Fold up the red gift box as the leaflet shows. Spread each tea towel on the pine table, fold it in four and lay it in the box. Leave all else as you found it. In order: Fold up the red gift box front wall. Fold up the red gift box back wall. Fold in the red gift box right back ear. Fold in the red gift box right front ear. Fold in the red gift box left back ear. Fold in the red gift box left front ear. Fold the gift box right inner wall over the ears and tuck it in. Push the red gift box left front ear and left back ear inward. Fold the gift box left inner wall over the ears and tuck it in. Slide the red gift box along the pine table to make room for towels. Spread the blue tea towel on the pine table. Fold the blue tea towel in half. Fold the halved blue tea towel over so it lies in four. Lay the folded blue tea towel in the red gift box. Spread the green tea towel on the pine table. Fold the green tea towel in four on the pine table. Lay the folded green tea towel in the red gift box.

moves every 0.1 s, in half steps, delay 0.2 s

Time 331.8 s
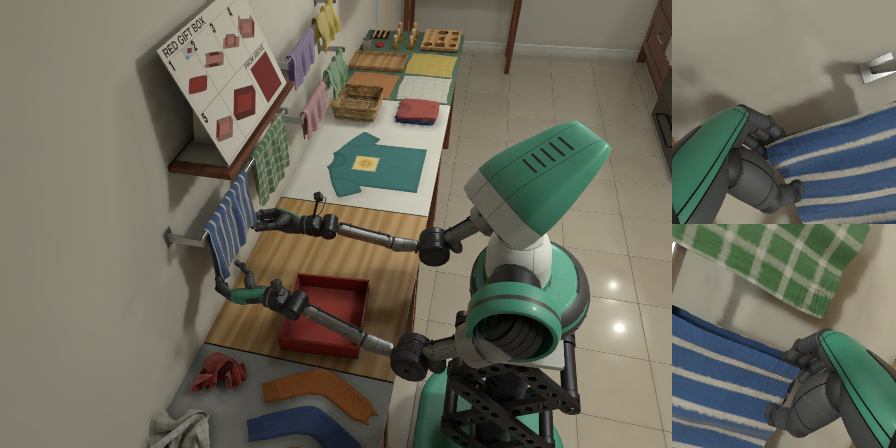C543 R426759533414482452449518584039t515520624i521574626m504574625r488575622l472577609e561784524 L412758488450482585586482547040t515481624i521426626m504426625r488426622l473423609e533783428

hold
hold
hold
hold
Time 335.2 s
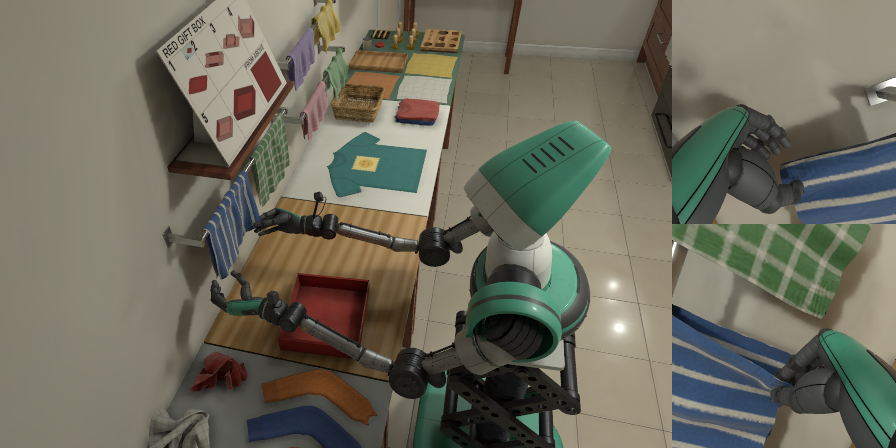C543 R426758533414482452449518584000t515541625i522551626m504550625r488547622l472549610e561784524 L411758478450482585586482547040t515481624i521426626m504426625r488426622l473423609e531784417

hold
hold
R506498500e505504507
R514498499e512510510
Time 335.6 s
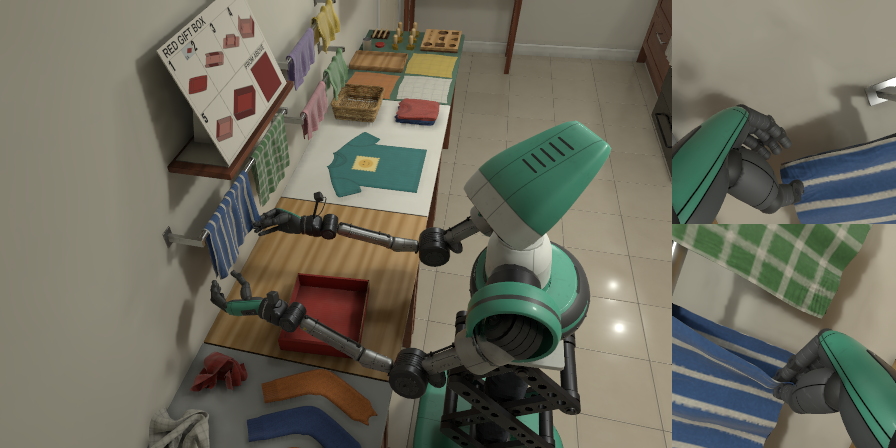C543 R426758533414482452449518584000t514544624i521550626m502548624r488547622l472549610e561784524 L411758478450482585586482547040t515481624i521426626m504426625r488426622l473423609e531784417

R523496498e519514511
R527494496e522518508
R529494496e523518507
R529496496e523518504 L501500498
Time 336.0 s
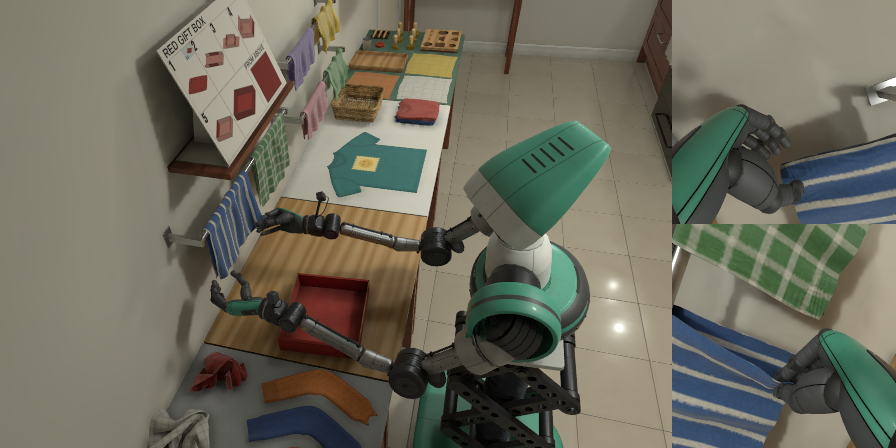C543 R429758532414482452450518584000t514544624i522550626m502548624r488547622l472549610e564786526 L410758478450482585586482547040t515481624i521426626m504426625r488426622l473423609e531783417

R529494496e524516502
R529496496e523516501
R524494497e517512501
R514496499e512508502
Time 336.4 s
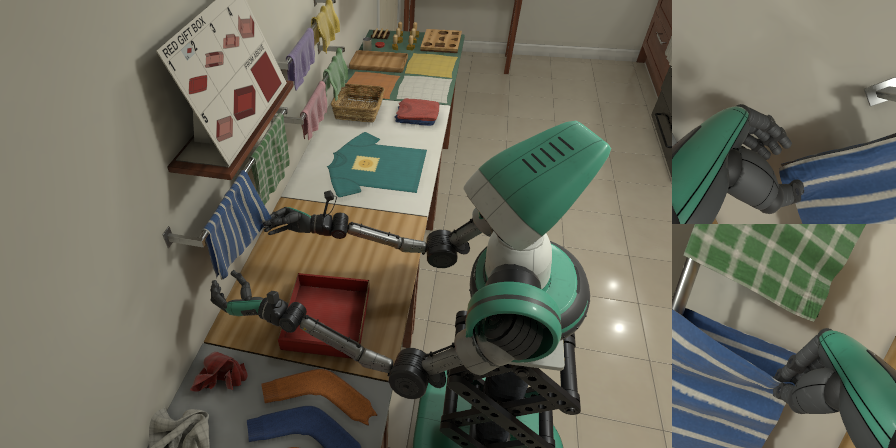C543 R435757532414482453450518584000t514544624i522550626m502548624r488547622l472549610e569790527 L411758478450482585586482547040t515481624i521426626m504426625r488426622l473423609e531784417

R507498498e504504501
Re502502501
hold
hold
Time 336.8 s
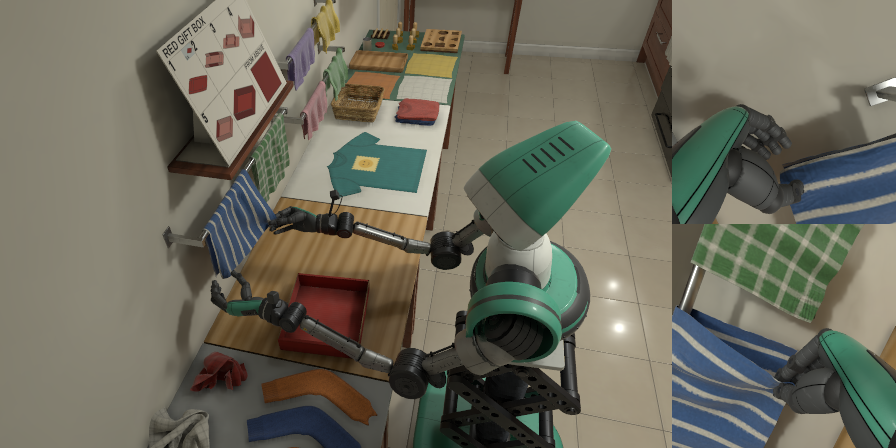C543 R438756532414482452450518584000t514544624i522550626m502548624r488547622l472549610e571791527 L411758478450482585586482547040t515481624i521426626m504426625r488426622l473423609e531784417

hold
hold
hold
hold
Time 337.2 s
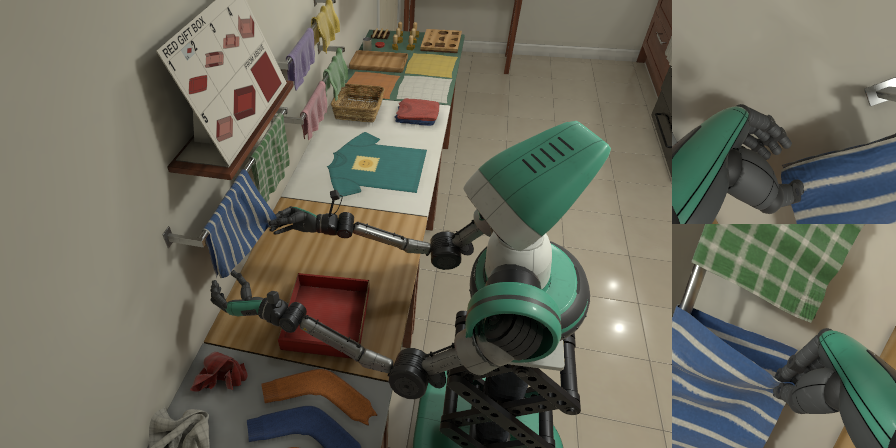C543 R438756532414482452449518584000t514544624i522550626m502548624r488547622l472549610e571791527 L411758478450482585586482547040t515481624i521426626m504426625r488426622l473423609e531784417

hold
hold
hold
hold
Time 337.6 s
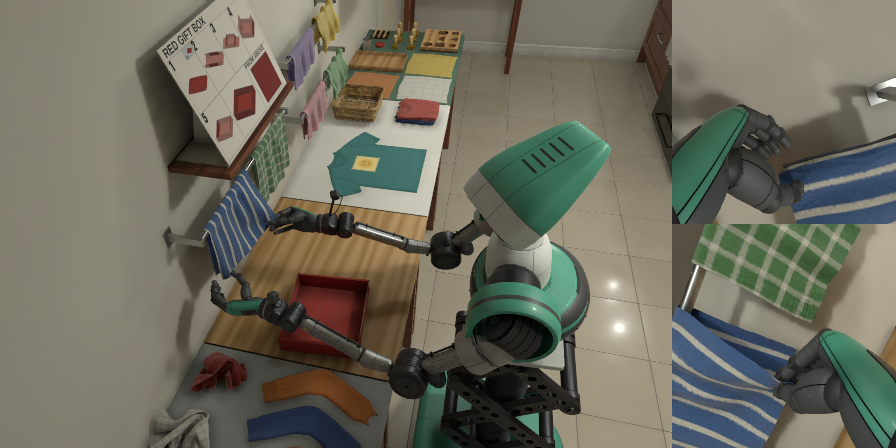C543 R438756532414482452449518584000t514544624i522550626m502548624r488547622l472549610e571791527 L411758478450482585586482547040t515481624i521426626m504426625r488426622l473423609e531784417

hold
hold
hold
hold
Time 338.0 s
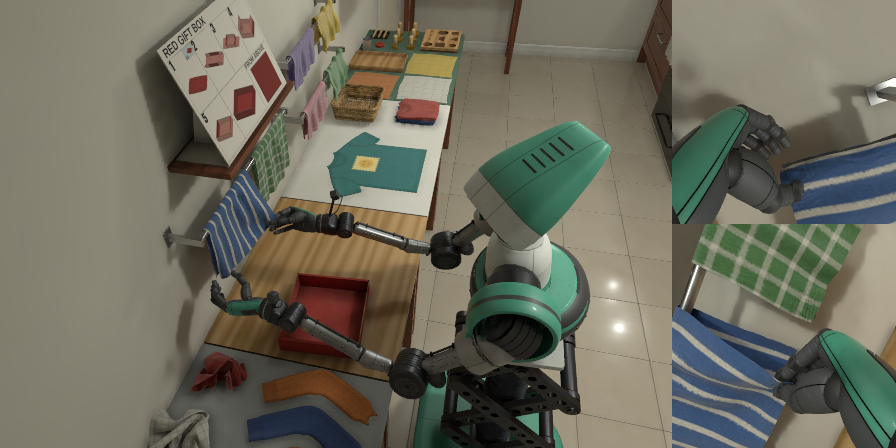C543 R438756532414482452449518584000t514544624i522550626m502548624r488547622l472549610e571791527 L411758478450482585586482547040t515481624i521426626m504426625r488426622l473423609e531784417

R508494499
R515490497500500497500e511504512
R524482497498500496500e516504524
R531476495498500493500e517502533
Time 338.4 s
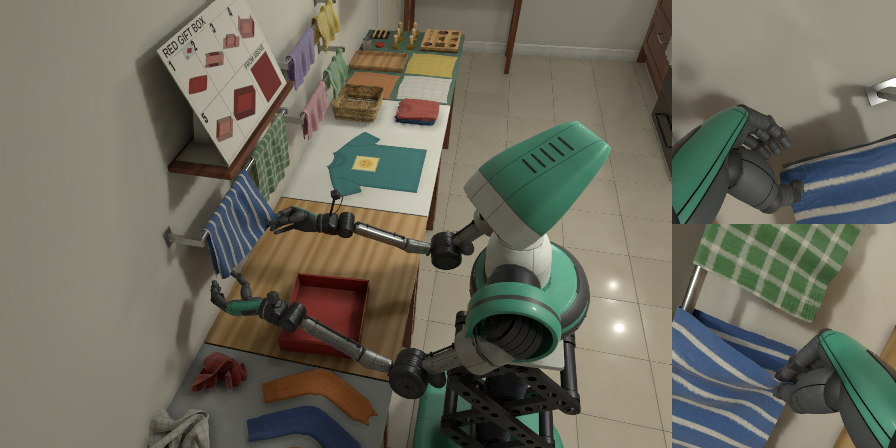C543 R440755531414483452450519584000t514544624i522550626m502548624r488547622l472549610e572792528 L411758478450482585586482547040t515481624i521426626m504426625r488426622l473423609e531784417

R534474494498500493500e519500537
R532472496500500494500e516498540
R531472497498500496500e513494540
R529472496498500496500e510494532
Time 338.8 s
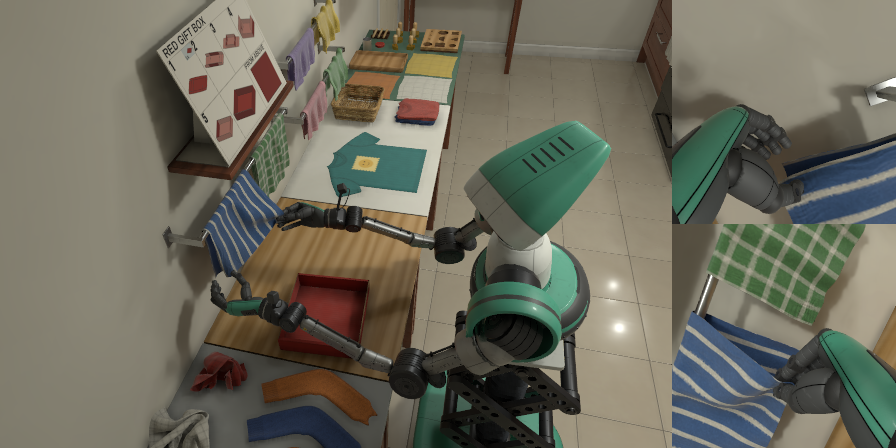C543 R446750531413486453451522584000t514544624i522550626m502548624r488547622l472549610e575792535 L411758478450482585586482547040t515481624i521426626m504426625r488426622l473423609e531784417

R523476498498500496500
R514484499
R507490498
hold
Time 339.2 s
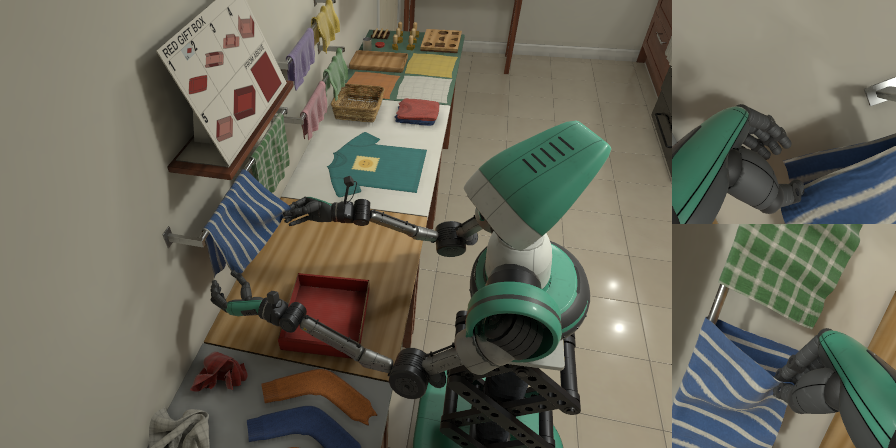C543 R451746530412488453452524584000t514544624i522551626m502548624r488547622l472549610e577791539 L411758478450482585586482547040t515481624i521426626m504426625r488426622l473423609e531784417

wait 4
Lt500504500i500496500m500496500r500496500l500496500
L501498498502502501500t500505500i500494500m500495500r500495500l500495500
L501498498502504501500i500495500
L501500498502506501500
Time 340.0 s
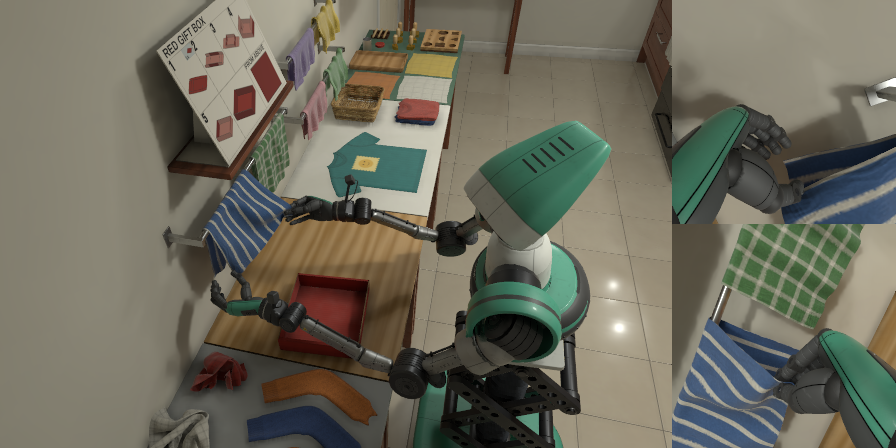C543 R451745530413488453451524584000t514544624i522551626m502548624r488547622l472549610e577791539 L411758478450482585586482547043t515482624i521424626m504424625r488424622l473421610e531784416

L504500498500508503500m500499500r500499500
L504500498500508503500
L503498497499508502500
L503500497499508502500
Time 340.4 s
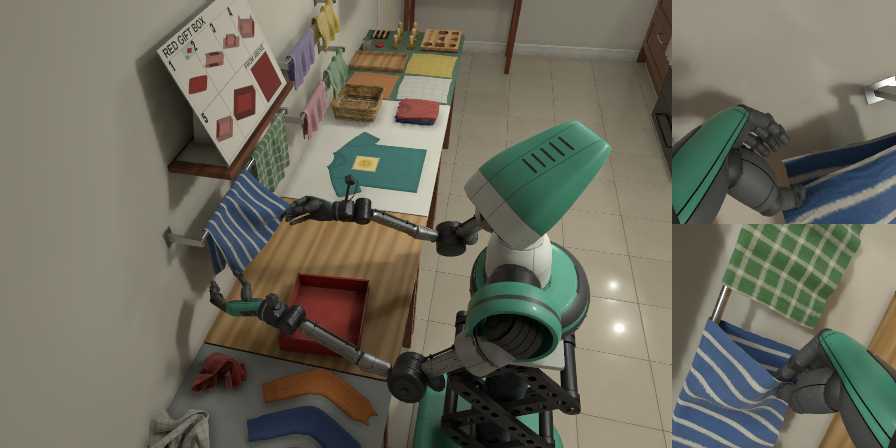C543 R451745530413488453451524584000t514544624i522551626m502548624r488547622l472549610e577791539 L411758478454481587589483543050t515486624i521421626m504421625r488421622l473418609e529782411

L504500498500508503500
L503500500502506501500
L503498500502506501500
L503498500500508503500
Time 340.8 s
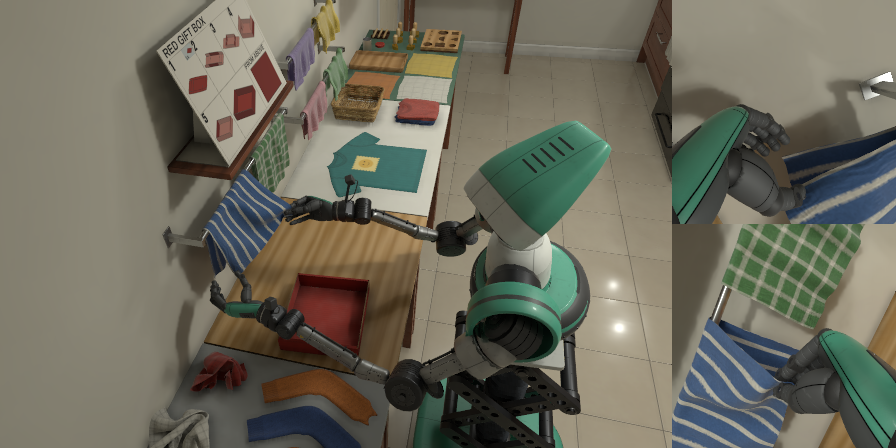C543 R451745530413488453451524584000t514544624i522551626m502548624r488547622l472549610e577791539 L412758478459480589591484538050t515486624i521421626m504421625r488421622l473418609e527780406

L503498500500508503500
L501498498500508503500
L503500500500508503500
L503500500500508500500
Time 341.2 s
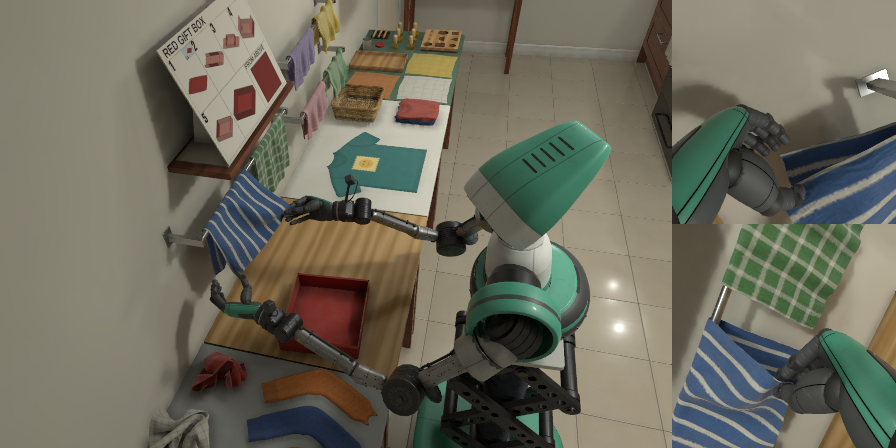C543 R451745530413488453451524584000t514544624i522551626m502548624r488547622l472549610e577791539 L413758478464479591593485533050t515486624i521421626m504421625r488421622l473418609e525777401

L503500500500508500500
L501498498500508503500
L503498500500508503500
L503500500500506503500
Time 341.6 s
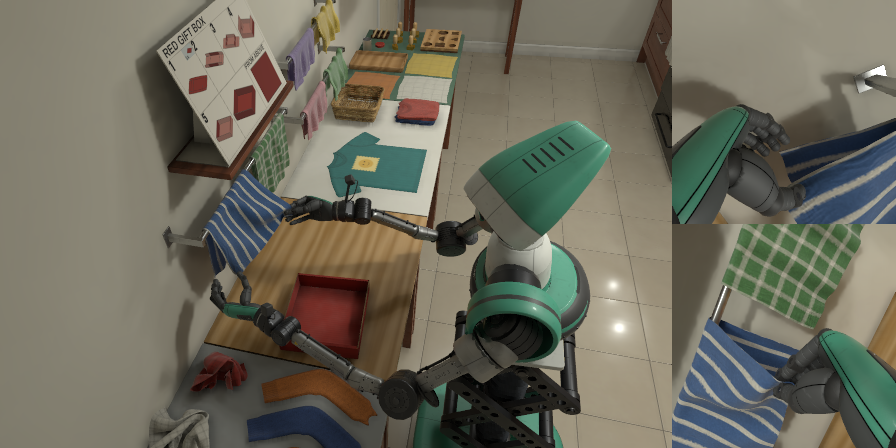C543 R451745530413488453451524584000t514544624i522551626m502548624r488547622l472549610e577791539 L413758478470478593595486528050t515486624i521421626m504421625r488421622l473418609e523773397

L503500500500506503500
L502498501502508501500
L502498501500508500500
L503500500499508502500
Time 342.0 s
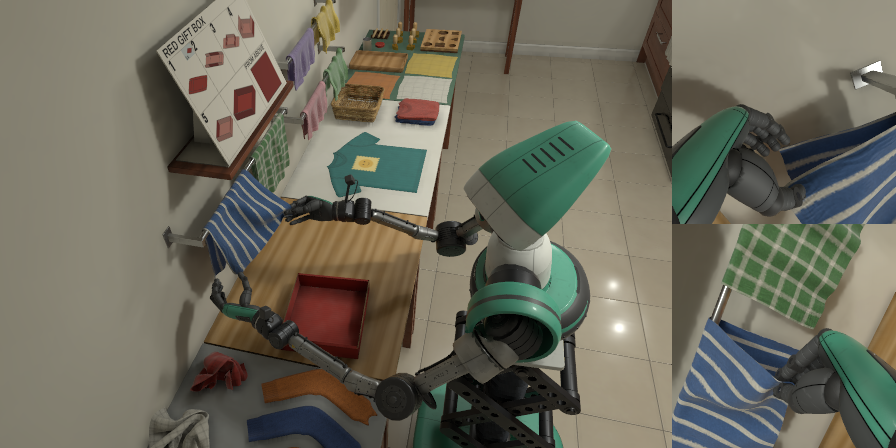C543 R451745530413488453451524584000t514544624i522551626m502548624r488547622l472549610e577791539 L414758478475477594597487523050t515486624i521421626m504421625r488421622l473418609e520769394

L503500500500508503500
L502500501500508503500
L502498501500506503500
L502498501500506503500
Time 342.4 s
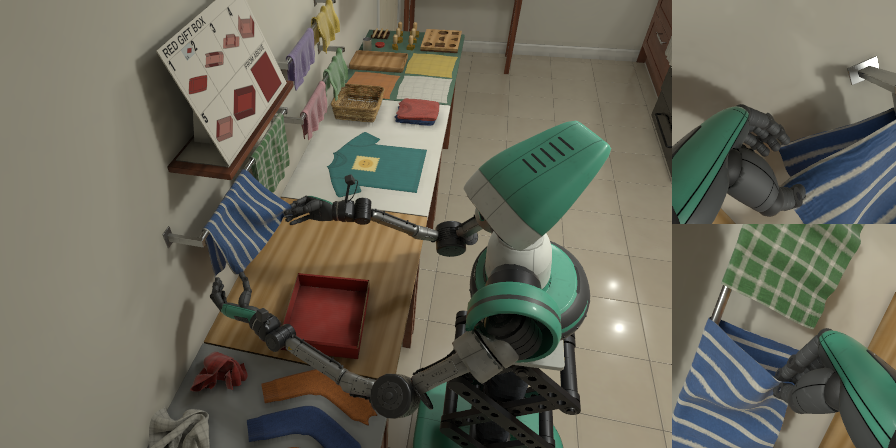C543 R451745530413488453451524584000t514544624i522551626m502548624r488547622l472549610e577791539 L414758478480477595598489517050t515486624i521421626m504421625r488421622l473418609e518764392

L502500501500508500500
L502500501500508500500
L502500504500508503500
L503500505500506503500
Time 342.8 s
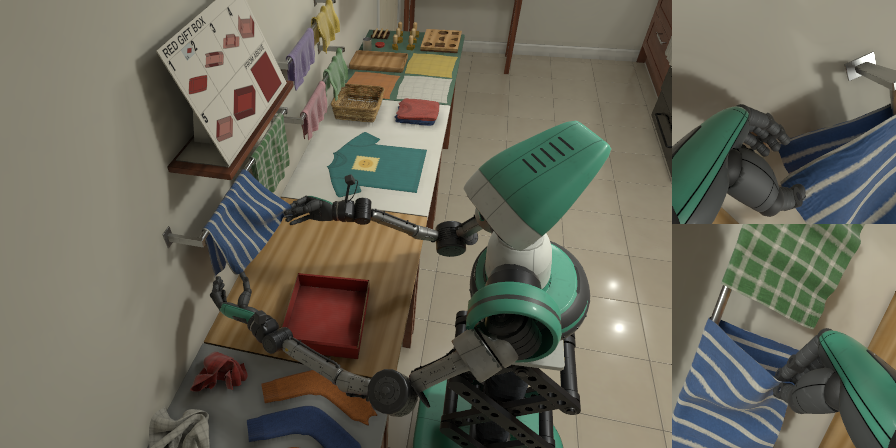C543 R451745530413488453451524584000t514544624i522551626m502548624r488547622l472549610e577791539 L415758478486476596599489512050t515486624i521421626m504421625r488421622l473418609e516760392

L504498511500506503500
L506500515499506502500
L506500521500508500500
L506500521502506501500
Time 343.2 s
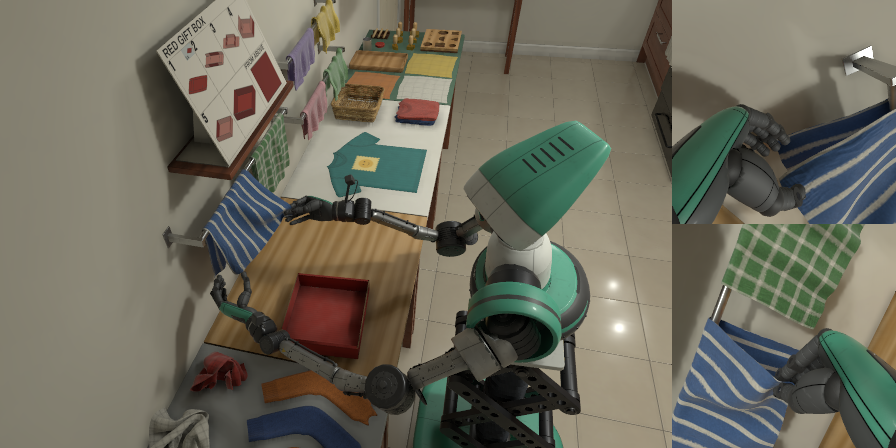C543 R451745530413488453451524584000t514544624i522551626m502548624r488547622l472549610e577791539 L415758480491476597599491507050t515486624i521421626m504421625r488421622l473418609e515758394

L508498525502506501500
L509502526500506503500
L508498525500506503500
L506498521500506500500
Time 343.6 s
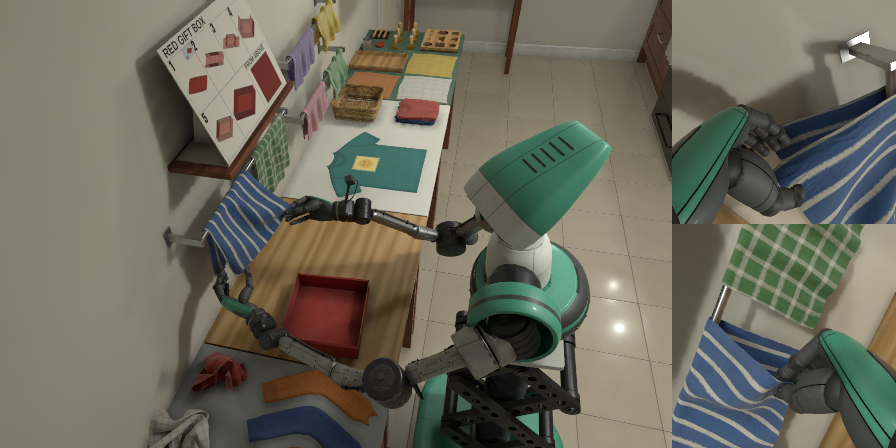C543 R451745530413488453451524584000t514544624i522551626m502548624r488547622l472549610e577791539 L417759485495475597600492503050t515486624i521421626m504421625r488421622l473418609e514757397

L504498517500504500500
L504500511
hold
L502500501
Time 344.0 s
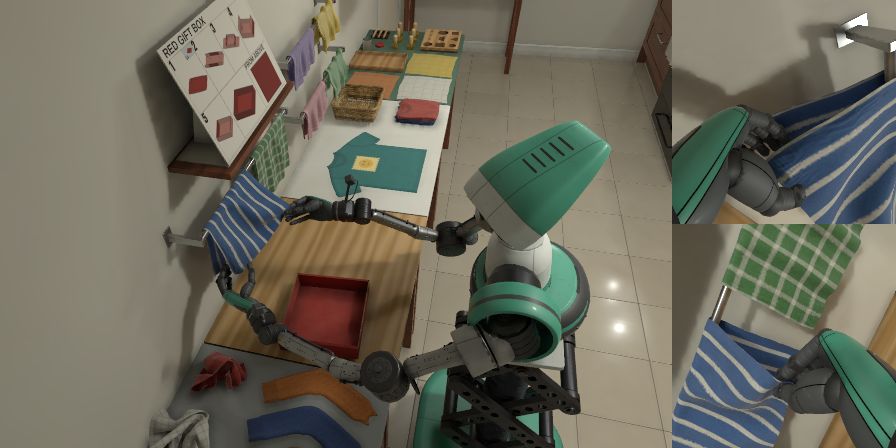C543 R451745530413488453451524584000t514545624i522551626m502548624r488547622l472549610e577791539 L418759489499475597600493499050t515486624i521421626m504421625r488421622l473418609e513757400

hold
hold
L501498498t500497500i500503500m500503500r500503500l500501500
L501496498500498500500t500495500i500505500m500505500r500505500l500504500
L503494497500496500500i500505500m500505500r500505500
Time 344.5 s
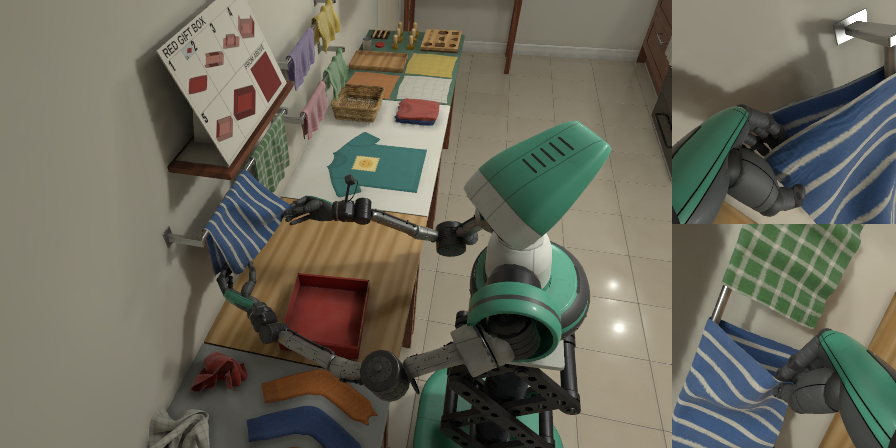C543 R451745530413488453451524584000t514545624i522551626m502548624r488547622l472549610e577791539 L418759489499475597600493499049t515485624i521421626m504421625r488421622l473418609e514757400

L504494498498494499500t500496500i500505500m500505500r500506500l500504500
L503494497498494499500t500496500i500506500m500505500r500506500l500504500
L503496497i500506500m500505500r500506500
L501498498501498498500t500497500i500506500m500505500r500506500l499504500
